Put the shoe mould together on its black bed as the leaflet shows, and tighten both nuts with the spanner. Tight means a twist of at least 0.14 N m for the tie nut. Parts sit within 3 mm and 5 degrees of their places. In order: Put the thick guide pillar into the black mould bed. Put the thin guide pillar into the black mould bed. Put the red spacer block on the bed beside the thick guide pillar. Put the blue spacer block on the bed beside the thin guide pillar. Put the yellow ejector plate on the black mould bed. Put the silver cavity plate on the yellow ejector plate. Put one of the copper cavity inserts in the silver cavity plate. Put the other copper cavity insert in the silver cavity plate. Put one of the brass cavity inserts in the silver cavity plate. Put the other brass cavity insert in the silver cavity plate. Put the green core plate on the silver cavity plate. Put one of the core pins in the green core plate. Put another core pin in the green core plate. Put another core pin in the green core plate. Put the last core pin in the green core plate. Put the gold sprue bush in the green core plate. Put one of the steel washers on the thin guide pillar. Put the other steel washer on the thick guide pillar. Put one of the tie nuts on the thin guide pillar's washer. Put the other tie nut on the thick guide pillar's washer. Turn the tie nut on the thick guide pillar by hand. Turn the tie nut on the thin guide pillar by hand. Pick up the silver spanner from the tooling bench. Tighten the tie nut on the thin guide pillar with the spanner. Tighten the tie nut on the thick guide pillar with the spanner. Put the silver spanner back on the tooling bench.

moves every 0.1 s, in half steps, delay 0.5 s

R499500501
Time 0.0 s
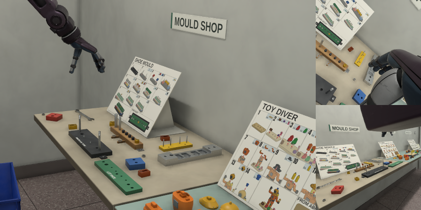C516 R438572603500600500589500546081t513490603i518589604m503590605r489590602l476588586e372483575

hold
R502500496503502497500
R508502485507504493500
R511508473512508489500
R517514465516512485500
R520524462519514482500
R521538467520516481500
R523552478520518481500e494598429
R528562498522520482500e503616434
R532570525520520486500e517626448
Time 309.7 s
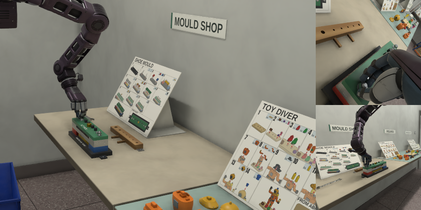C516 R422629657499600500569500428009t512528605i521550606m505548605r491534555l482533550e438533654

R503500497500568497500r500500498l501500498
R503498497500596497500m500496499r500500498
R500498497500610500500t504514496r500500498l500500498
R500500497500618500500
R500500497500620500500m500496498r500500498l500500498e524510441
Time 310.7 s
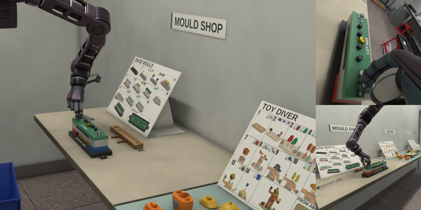C516 R422629658500600500481500402005t510530605i520548605m505547605r492534551l482533545e443537641

R496498496500618500500
R496498496500618500500e509492407
R496498496500620500500t507514495r500501499l500501499
R496498498500618500500e504482431
R496498498501598501500
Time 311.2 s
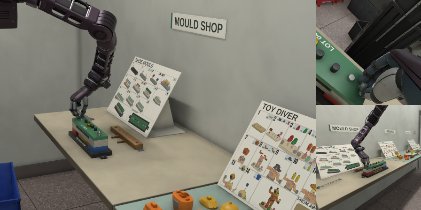C516 R422629658500600500405500467005t510530605i520548605m505547605r492534548l482534544e449538621

R494498497501554501500
Ri498493497r499501500
R494498500
hold
Rt505511497i499494498m500497498
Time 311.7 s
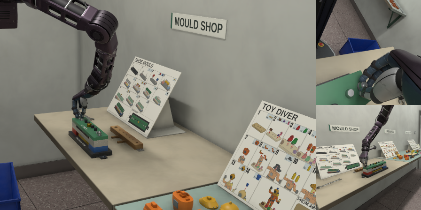C516 R422629657501600499424501565005t511530605i520549605m505548605r492535547l482535543e450534603

R493496498500494500500t502504499i500498499m500499499
R493494498500484500500t500499500i500501500m500501500
R496494498500470500500t500497500i500503500m500503500
R496494498500454500500t500496499i500505500m500505500
R496496498500426500500t501495499m500506500r500500502l500500501e499510537
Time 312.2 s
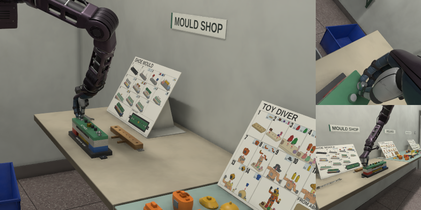C516 R422629657500600500434500575006t512530605i520550605m505547605r491536547l482535543e450534602

R497498500499400499500t501497499i500502500m500505500r501498505l501498505
R500498503497386500500t501499500m500502500r500499503l500499503
R500500503497382500500r500498504l501498503e493510595
R500498503500380500500l500499503
R500498500500382500500r500499503l501499503e486498593
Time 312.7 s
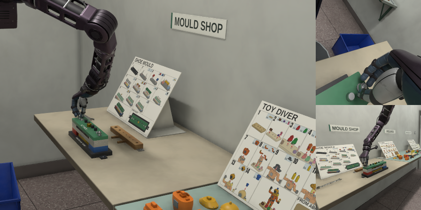C516 R422629657500600500412500547015t512526604i520554605m505553605r491536547l482535543e450536605

R500498500499384499500l500500502
R500500500499382499500r500500502
R499500501499382499500l500500501e476490577
R500500503499382499500
R500502503499382499500
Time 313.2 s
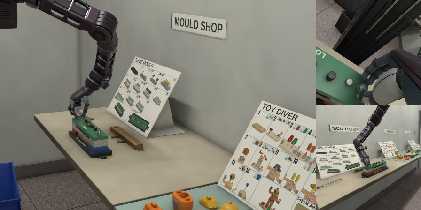C516 R422628657500600500415500448017t513525604i520555605m505555605r491533553l482532548e448537627

R499504501500382500500e474488554
R497504500500382500500
R499502501500388500500
R496500501500428500500
R496498501501470499500
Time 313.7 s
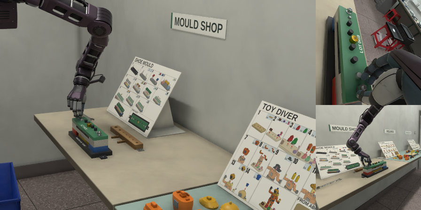C516 R423629657500600499504499400017t513525604i520555605m505555605r491533555l482532550e442535645

hold
R499500501
hold
Rt500504500i500496500m500496500
hold
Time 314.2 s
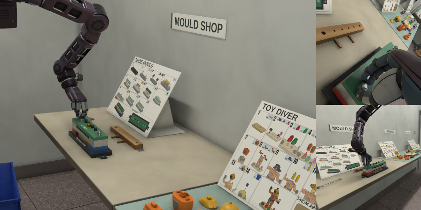C516 R422629657500600500572500430017t513524604i520554605m505554605r491533555l482532550e438533654

Rt500504500i500495500m500496500
Rt500499500i500495500m500496500
Ri500495500m500496500
Ri500495500m500496500
Ri499500500m500496500
